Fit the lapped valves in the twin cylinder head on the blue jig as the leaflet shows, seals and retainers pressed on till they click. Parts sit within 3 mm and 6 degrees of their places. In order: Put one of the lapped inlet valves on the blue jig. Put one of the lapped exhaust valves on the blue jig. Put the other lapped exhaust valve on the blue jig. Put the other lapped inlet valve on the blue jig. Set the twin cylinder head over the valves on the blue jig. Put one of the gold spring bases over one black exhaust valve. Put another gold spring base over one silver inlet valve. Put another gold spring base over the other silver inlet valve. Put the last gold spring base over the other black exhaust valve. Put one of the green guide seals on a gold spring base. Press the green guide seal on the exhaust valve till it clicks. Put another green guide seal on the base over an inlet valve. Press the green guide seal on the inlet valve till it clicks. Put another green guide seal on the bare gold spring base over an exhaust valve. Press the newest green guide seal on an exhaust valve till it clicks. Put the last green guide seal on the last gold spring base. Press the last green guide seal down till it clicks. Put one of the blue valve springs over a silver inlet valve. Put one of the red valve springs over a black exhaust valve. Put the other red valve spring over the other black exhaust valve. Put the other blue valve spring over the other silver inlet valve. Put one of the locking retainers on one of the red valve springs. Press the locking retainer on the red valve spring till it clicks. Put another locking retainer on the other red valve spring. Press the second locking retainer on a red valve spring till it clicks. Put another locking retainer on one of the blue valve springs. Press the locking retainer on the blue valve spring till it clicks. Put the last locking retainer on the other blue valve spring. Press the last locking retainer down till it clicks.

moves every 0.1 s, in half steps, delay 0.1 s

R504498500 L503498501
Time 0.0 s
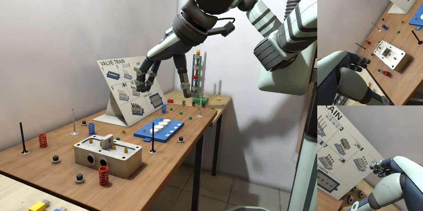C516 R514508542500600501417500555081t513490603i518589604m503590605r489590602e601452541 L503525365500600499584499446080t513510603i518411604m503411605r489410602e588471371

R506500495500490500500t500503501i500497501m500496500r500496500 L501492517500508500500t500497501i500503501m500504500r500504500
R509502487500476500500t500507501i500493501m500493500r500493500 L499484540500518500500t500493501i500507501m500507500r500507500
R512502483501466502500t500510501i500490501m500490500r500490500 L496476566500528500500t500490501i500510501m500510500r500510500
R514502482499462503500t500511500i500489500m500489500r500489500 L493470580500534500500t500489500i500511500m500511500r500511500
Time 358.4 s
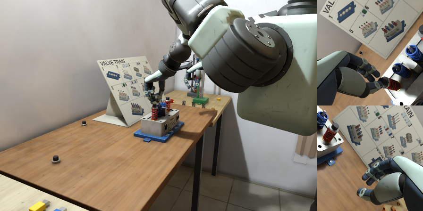C516 R538549505501600500405501532015t512526605i520553605m506553605r491534555e626473487 L497550452499600501586501449005t513471604i520454605m505453605r492466553e498459395

hold
hold
hold
L500498496
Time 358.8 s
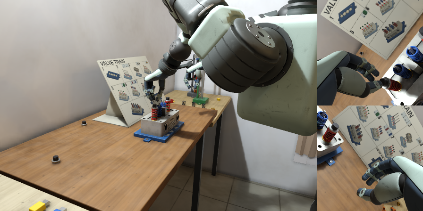C516 R538549505501600500405501532015t512526605i520553605m506553605r491534555e626473487 L496550452499600501586501449007t513470604i520451605m505451605r492466555e498458395

hold
L499498494
hold
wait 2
L489484494500502500500t499504500i500496500m500496500
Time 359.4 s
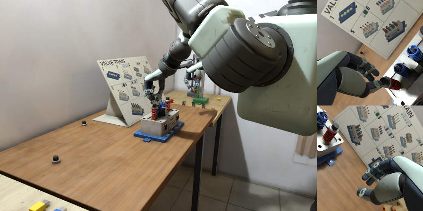C516 R538549505501600500405501532015t512526605i520553605m506553605r491534555e626473487 L496550452499600501586501449007t513470604i520451605m505451605r492466555e498458395

L471472489500504500500t499503500i500498500m500498500
L441486481500508500500t500506500i500495500m500495500
L413510475499512498500t500507500i500493500m500493500e431520446
L401526473501512497500e425534443
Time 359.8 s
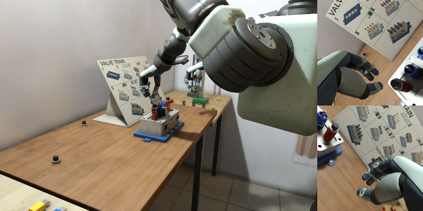C516 R539549505501600500405501532015t512526605i520553605m506553605r491534555e626473487 L490547450499600500584501446013t512473604i520448605m505448605r492466555e493457389

L400532476502510499500e433538447
L404534488501510502500t500502500e446542459
L406536502501510502500
L408538516500510500500
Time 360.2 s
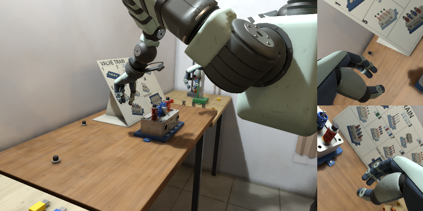C516 R538549505501600500405501532015t512526605i520553605m506553605r491534555e626473487 L468553446499600500580501440025t513479604i520442605m505442605r492466555e479464377

L409538527500512500500
L412538539500512500500
L416536546500510500500
L422536554503510501500
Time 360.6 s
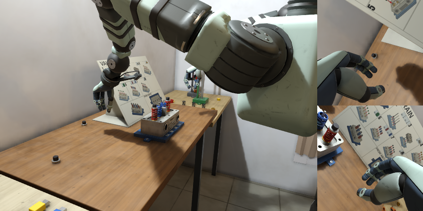C516 R538549505501600500405501532015t512526605i520553605m506553605r491534555e626474487 L449562452500600500575500434025t512480604i520442605m505442605r492466555e473474377

L424536560503510501500
L425534562501510502500
L430534562501510502500
L443528553500508500500
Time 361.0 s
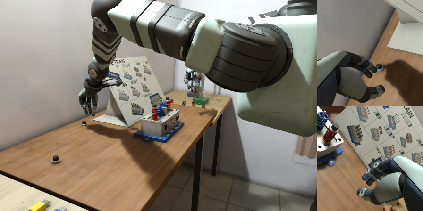C516 R538549505501600500405501532015t512526605i520553605m506553605r491534555e626474487 L432570464499600500570500428025t512480604i520442605m505442605r492466555e473487389

L460518541
L482506522503502501500
hold
L500496496
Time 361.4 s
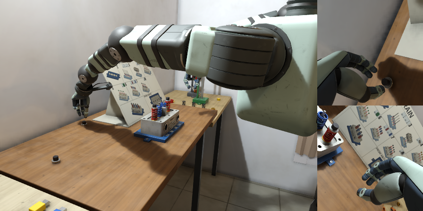C516 R538549505501600500405501532015t512526605i520553605m506553605r491534555e626474487 L423575474500600499566500425025t512480604i520442605m505442605r492466555e479503400

hold
hold
hold
hold
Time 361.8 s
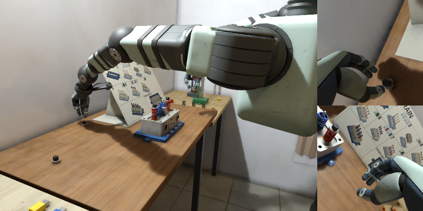C516 R538549505501600500405501532015t512526605i520553605m506553605r491534555e626474487 L422575474499600500566501425025t512480604i520442605m505442605r492466555e479503400

hold
hold
L503498496
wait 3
L504516494
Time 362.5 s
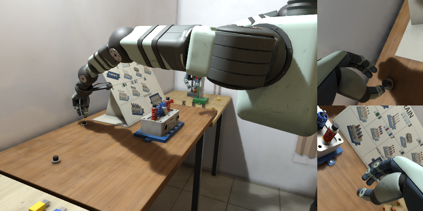C516 R538549505501600500405501532015t512526605i520553605m506553605r491534555e626474487 L423575474499600500566501425025t512480604i520442605m505442605r492466555e479503400

L504534494
L502538495
L503528496501502502500
L503514496
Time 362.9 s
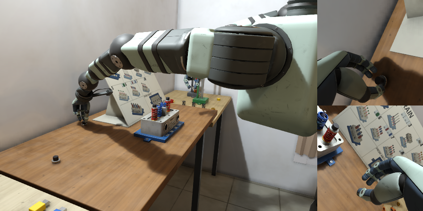C516 R538549505501600500405501532015t512526605i520553605m506553605r491534555e626474487 L423581474499600500566501425025t512480604i520442605m505442605r492466555e479507401

hold
hold
Lt500498500i500501500m500501500
Lt500495500i500504500m500504500
hold
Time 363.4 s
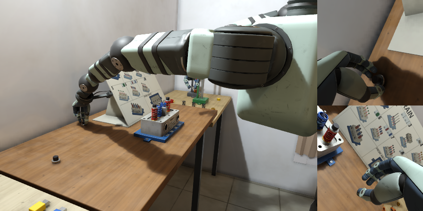C516 R538549505501600500405501532015t512526605i520553605m506553605r491534555e626474487 L423582474498600500566501425024t513479604i520442605m505442605r492466555e480509401

Lt500496500i500504500m500504500
Lt500496500i500504500m500504500
Lt500501500i499500500m500500501
Lt500497499i499501500m500501500r500500499
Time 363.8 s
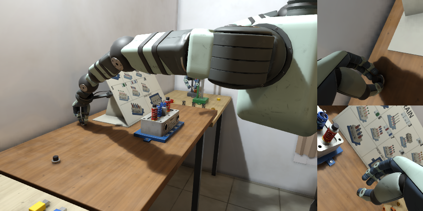C516 R538549505501600500405501532015t512526605i520553605m506553605r491534555e626474487 L423582474498600500566501425014t513474604i520447605m505447605r492466555e480509401

Lt500499500i500501500r500501500
Lt500499500i500501500
Lt500498500i500501500m500502500r500500499
Lt500497500i500501500r500500498
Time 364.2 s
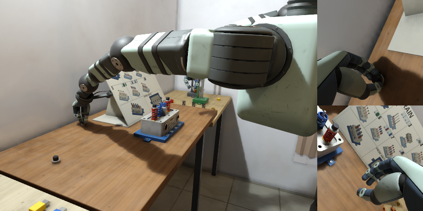C516 R538549505501600500405501532015t512526605i520553605m506553605r491534555e626474487 L423582474498600500566501425013t513473604i520448605m505447605r492467555e480509401

hold
Lt500497499m500502499r500500498
Li500502499m500503499
Lr500499498
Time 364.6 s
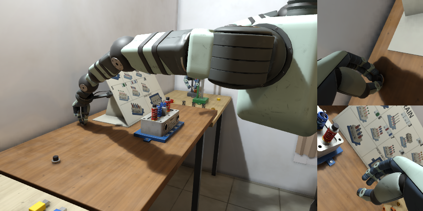C516 R538549505501600500405501532015t512526605i520553605m506553605r491534555e626474487 L423582474498600500566501425010t513471604i520448605m505449605r492466553e480509401

hold
Lm500501500
L504496494t500497499
L507478492500498500500
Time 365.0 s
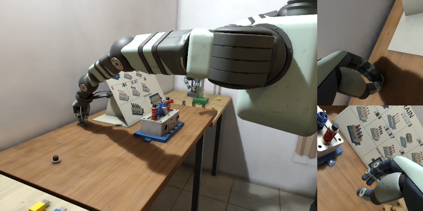C516 R538549505501600500405501532015t512526605i520553605m506553605r491534555e626474487 L423582474498600500566501425010t513471604i520449605m505449605r492466551e480509401

L512460488500496500500
L529454473500494500500
L548456457500494500500
L562456449500492500500
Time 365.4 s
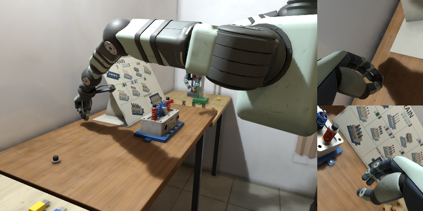C516 R538549505501600500405501532015t512526605i520553605m506553605r491534555e626474487 L427575470498600500568501427009t513471604i520448605m505449605r492465551e477498397

L573458439500492500500
L584460434500492500500
L591462435499490498500
L595462444499490498500e505450464
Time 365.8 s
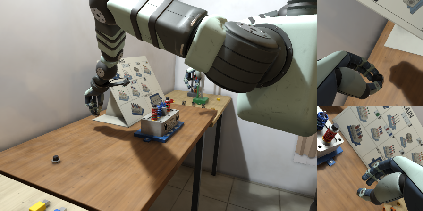C516 R538549505501600500405501532015t512526605i520553605m506553605r491534555e626474487 L445565456498600501573502432009t513471604i520448605m505449605r492465551e473477381

L599462458499490498500
L604462473499490498500
L608462489498490501500
L608462505498488501500
